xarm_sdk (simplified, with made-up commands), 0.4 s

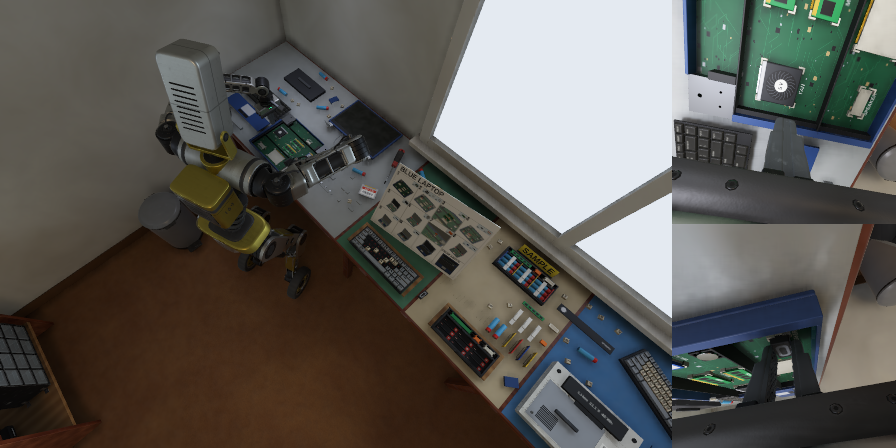R 304 -17 28, 22 60 -76, -94 34 0, 16. L 480 169 78, 0 0 -100, -94 34 0, 0. Base. Camera -311 -647 1268, 35 22 -91, 48 -88 -2
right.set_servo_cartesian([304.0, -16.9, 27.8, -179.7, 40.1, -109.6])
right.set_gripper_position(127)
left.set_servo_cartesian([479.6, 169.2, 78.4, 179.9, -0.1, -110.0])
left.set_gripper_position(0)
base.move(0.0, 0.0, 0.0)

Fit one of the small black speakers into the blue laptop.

right.set_servo_cartesian([304.1, -16.9, 29.9, -180.1, 39.1, -110.1])
right.set_gripper_position(0)
left.set_servo_cartesian([480.4, 169.3, 78.5, 179.9, -0.1, -110.0])
base.move(-0.1, 0.0, 0.0)
